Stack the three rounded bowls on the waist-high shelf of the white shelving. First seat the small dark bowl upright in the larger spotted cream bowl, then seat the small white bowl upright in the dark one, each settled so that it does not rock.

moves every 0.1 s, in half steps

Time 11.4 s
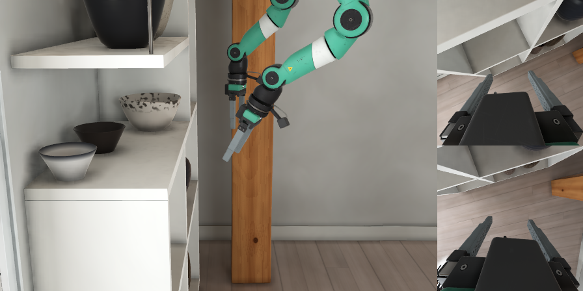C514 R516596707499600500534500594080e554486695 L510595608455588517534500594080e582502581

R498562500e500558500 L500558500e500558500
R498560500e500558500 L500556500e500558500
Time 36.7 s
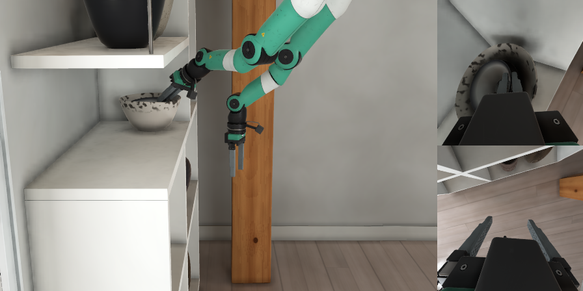C514 R516637707500600500534500594080e558533694 L451572704435560546573535558007e530523630

hold
L500504500502500498510
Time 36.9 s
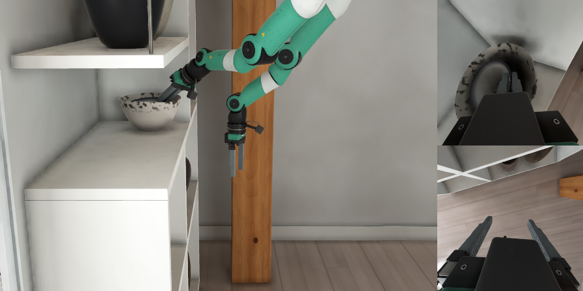C514 R516637707500600500534500594080e558533694 L451572704435560546573535558007e530523630

L500504500502500498507
hold
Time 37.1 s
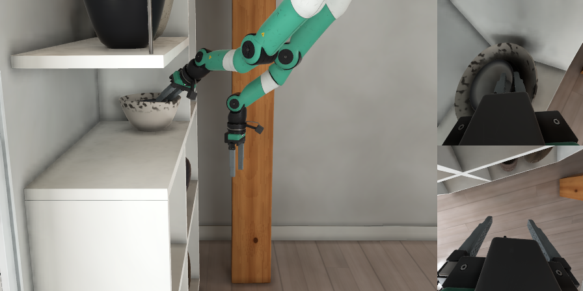C514 R516637707500600500534500594080e558533694 L451573704435560546574534559014e530523630

L500502500
L500500500
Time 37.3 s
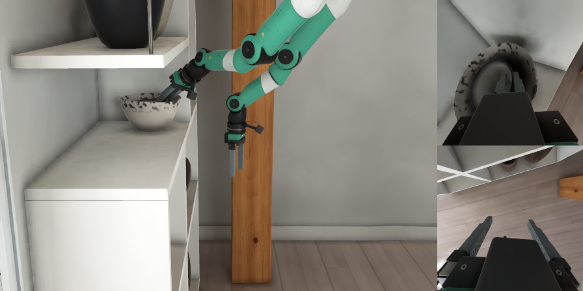C514 R516637707500600500534500594080e558533694 L451573704435560546574534559014e530523630

L504494501
L509490505
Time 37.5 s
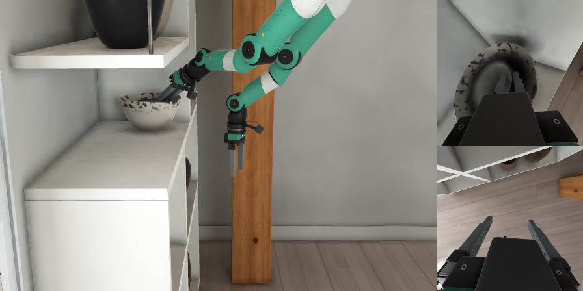C514 R516637707500600500534500594080e558533694 L451573704435561546574534559014e530523630

L514484510500500500500
L514482514
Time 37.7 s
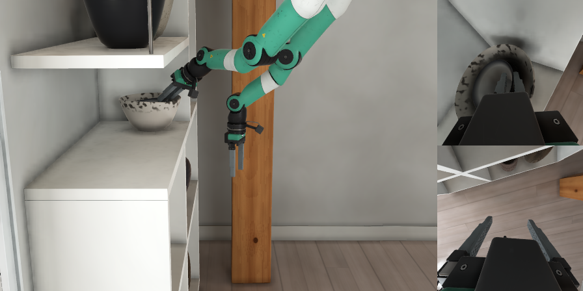C514 R516637707500600500534500594080e558533694 L452571705435561546574534559014e531523630

L507476509
L500472502502498502500
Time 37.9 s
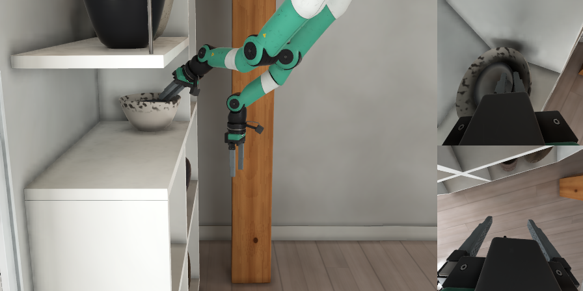C514 R516637707500600500534500594080e558533694 L453569706435561546574534559014e531523630

L498468498509492503500
L502468500517486505500
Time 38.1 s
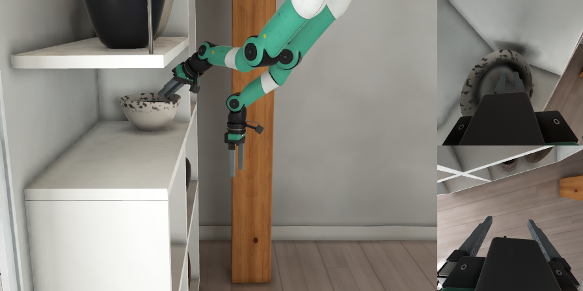C514 R516637707500600500534500594080e558533694 L453567705434560546573534560014e532524630

L513468504523482507500
L519466507528482508503
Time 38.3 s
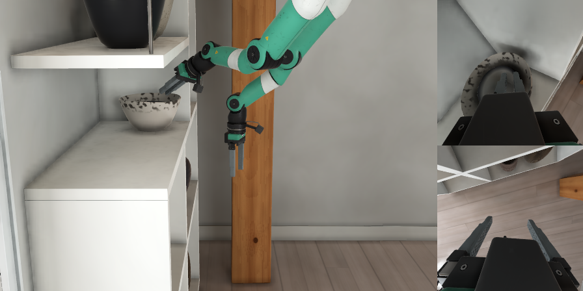C514 R516637707500600500534500594080e558533694 L454564706430554546568530567014e534526629

L528464514530486510500
L542464520528492510517
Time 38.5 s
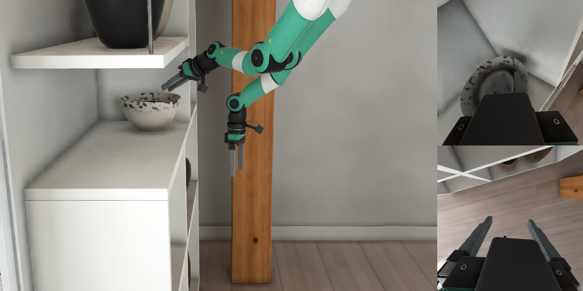C514 R516637707500600500534500594080e558533694 L455561706427550547565527571017e536528628

L565470530520502511500
L589476541510514513500
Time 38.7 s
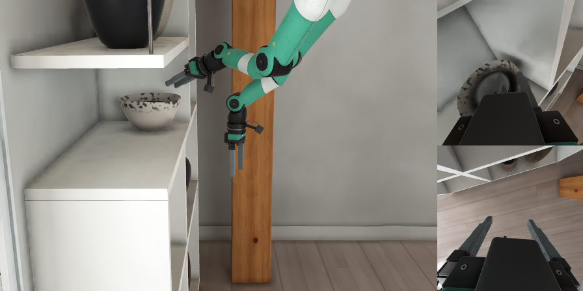C514 R516637707500600500534500594080e558533694 L460559708426544550564523574031e540531627

L609486550496524513500
L615496551488530512524
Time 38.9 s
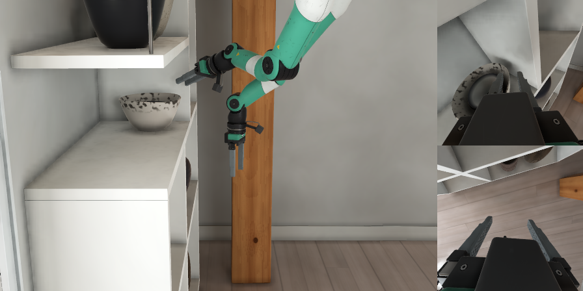C514 R516637707500600500534500594080e558533694 L471557713428541556568527568038e544533626

L609502548483530511500
L595506540483528509535
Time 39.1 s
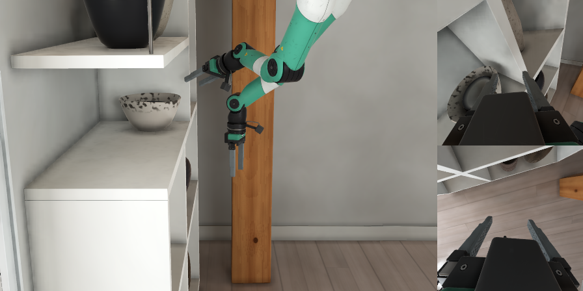C514 R516637707500600500534500594080e558533694 L480557717432542560573532561062e548535626

L576504533485524508500
L556504524489520506500
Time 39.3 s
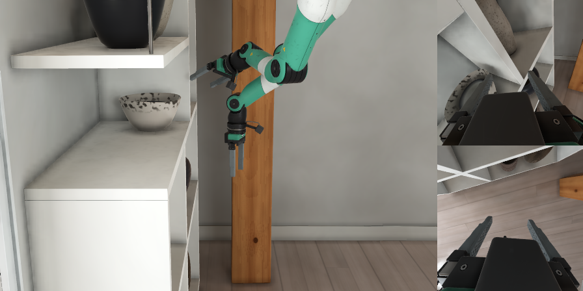C514 R516637707500600500534500594080e558533694 L486558720435543562576537554080e550535626

L535502515
L515502508496506501500
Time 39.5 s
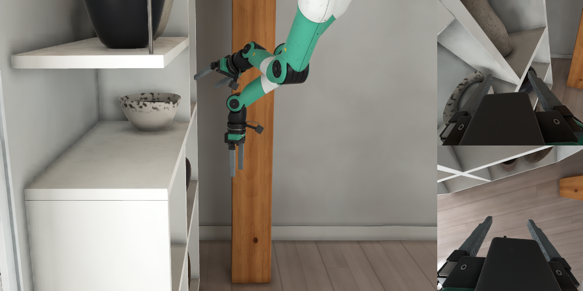C514 R516637707500600500534500594080e558533694 L489558721437543564577538551080e551536625

hold
hold
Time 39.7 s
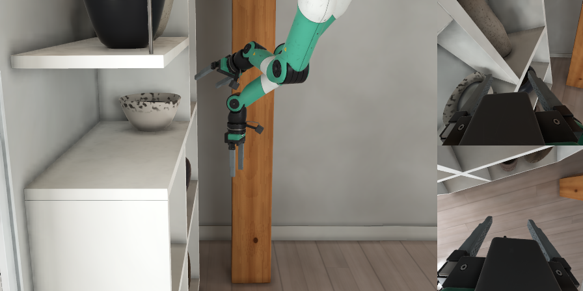C514 R516637707500600500534500594080e558533694 L490558721437544564577539550080e551536626

hold
hold
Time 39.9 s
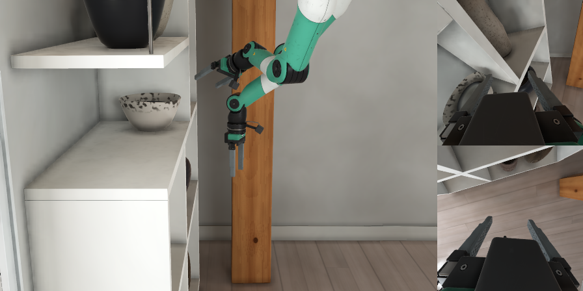C514 R516637707500600500534500594080e558533694 L489558721437544564578539550080e551535626

hold
hold
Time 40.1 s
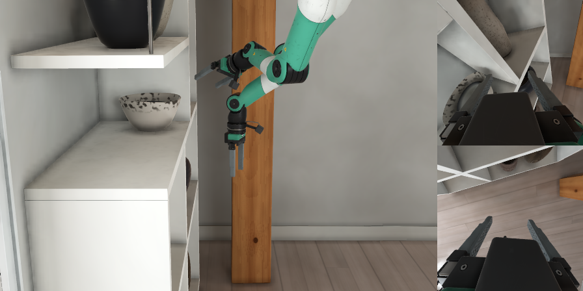C514 R516637707500600500534500594080e558533694 L489558721437544564578539550080e551535626

hold
hold
